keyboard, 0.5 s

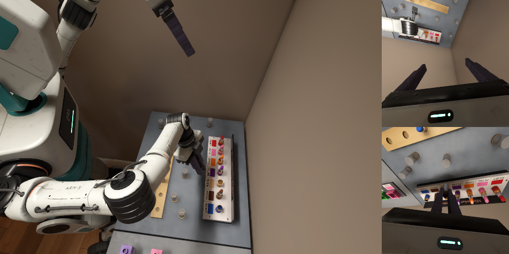R 76 746 368, 37 91 -20, 47 0 88, 14. L -8 309 573, 48 87 14, -28 0 96, 128. Base. Camera 858, 4 79 62, 100 -5 0

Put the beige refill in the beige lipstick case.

R> d78 f3 s27 x14
